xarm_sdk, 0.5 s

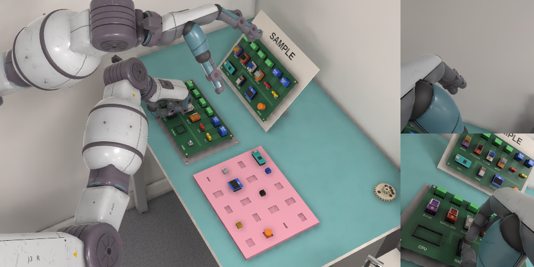R 796 -72 851, 4 3 -100, 85 -52 2, 3, tips 24 41 133, 27 75 135, 9 54 82. L 710 -326 1266, 21 -72 -66, -97 -10 -21, 119, tips 21 14 152, 30 -130 154, 6 -130 154. Base. Camera 35 -747 1988, 51 38 -77, 60 -80 0
right.set_servo_cartesian([795.7, -71.7, 851.1, 179.1, -2.9, 58.5])
right.set_gripper_position(25)
right.move_thumb(24.0, 40.8, 133.4)
right.move_index(27.1, 74.9, 135.3)
right.move_middle(9.2, 54.4, 82.5)
left.set_servo_cartesian([709.6, -325.8, 1266.3, -162.4, -46.2, -97.1])
left.set_gripper_position(850)
left.move_thumb(21.4, 13.5, 151.9)
left.move_index(29.9, -129.6, 153.6)
left.move_middle(5.8, -130.1, 154.5)
base.move(0.0, 0.0, 0.0)

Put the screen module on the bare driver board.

right.set_servo_cartesian([792.1, -81.9, 869.9, 179.2, -2.9, 58.5])
right.set_gripper_position(35)
right.move_thumb(24.0, 40.5, 133.5)
right.move_index(26.1, 75.5, 135.2)
right.move_middle(8.2, 54.7, 91.9)
left.set_servo_cartesian([709.4, -325.8, 1265.8, -162.5, -46.3, -97.0])
left.move_thumb(21.3, 13.5, 151.9)
left.move_index(30.0, -129.5, 153.6)
base.move(0.1, 0.0, 0.0)
